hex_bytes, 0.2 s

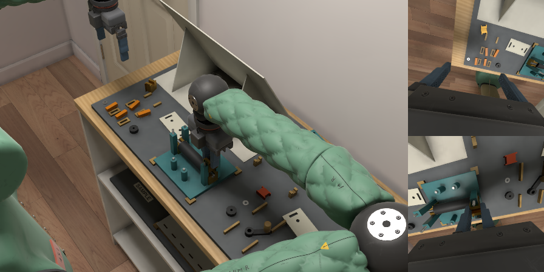R 8 927 794, 2 100 0, 61 -1 -79, 21. L -252 813 1099, 0 100 0, 62 0 -79, 110. Camera 1033, -1 73 68, 100 1 0

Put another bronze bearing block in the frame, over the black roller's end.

7FF7FC83C7E58077FFFFF800800800800800800000
